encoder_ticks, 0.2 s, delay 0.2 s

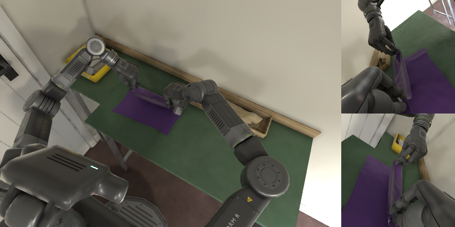R joints 109 20 -96 78 116 -50 -26, 566 51 87, 2 8 -100, 22 97 9, 0, tips 12 42 124, 24 49 125, 7 50 125, -10 43 56, -22 42 51. L joints 75 46 -39 80 102 -88 -50, 562 239 84, 3 -15 -99, -20 97 -15, 0, tips 14 -36 126, 24 -50 126, 4 -48 126, -10 -43 56, -22 -42 51. Torso joints 174. Base. Camera 146 -154 775, 47 23 -85, 49 -87 4
3293,2275,960,2935,3364,1475,1751,0,12,42,124,24,49,125,7,50,125,-10,43,56,-22,42,51,2898,2568,1602,2957,3208,1044,1482,0,14,-36,126,24,-50,126,4,-48,126,-10,-43,56,-22,-42,51,174,0,0,2048

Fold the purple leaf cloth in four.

3316,2277,921,2999,3354,1469,1786,0,16,60,117,21,40,122,6,42,121,-10,43,56,-21,41,51,2847,2616,1608,3055,3218,1049,1495,0,17,-60,117,21,-40,122,5,-38,121,-11,-44,55,-21,-41,51,174,0,0,2048
